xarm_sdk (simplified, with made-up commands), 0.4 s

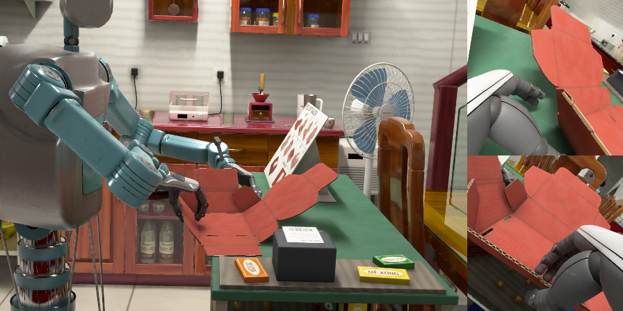R 397 2 27, 19 17 -97, 97 14 22, 23, tips 15 26 125, 21 63 125, 4 63 125. L 509 203 44, -18 -92 -35, -98 13 17, 96, tips 15 12 123, 21 -106 124, 4 -106 126. Base. Camera 565 -1669 510, -4 98 -19, 100 4 4
right.set_servo_cartesian([397.0, 2.3, 27.1, 167.3, -8.0, 100.1])
right.set_gripper_position(201)
right.move_thumb(15.2, 25.6, 124.8)
right.move_index(20.8, 63.3, 125.4)
right.move_middle(4.4, 63.4, 125.4)
left.set_servo_cartesian([509.4, 202.9, 43.9, 154.3, -67.1, -73.4])
left.set_gripper_position(850)
left.move_thumb(15.3, 12.3, 123.0)
left.move_index(21.2, -105.6, 124.3)
left.move_middle(4.2, -106.1, 125.7)
base.move(0.0, 0.0, 0.0)

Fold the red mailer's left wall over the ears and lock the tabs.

right.set_servo_cartesian([399.0, 2.5, 27.8, 167.7, -7.7, 100.0])
right.set_gripper_position(61)
right.move_thumb(15.3, 35.1, 124.8)
right.move_index(20.8, 55.3, 125.5)
right.move_middle(4.4, 55.4, 125.4)
left.set_servo_cartesian([509.3, 202.8, 43.8, 154.2, -67.1, -73.3])
left.move_thumb(14.8, 12.0, 123.3)
left.move_index(21.1, -105.6, 124.3)
left.move_middle(4.2, -106.3, 125.6)
base.move(0.0, -0.1, 0.0)
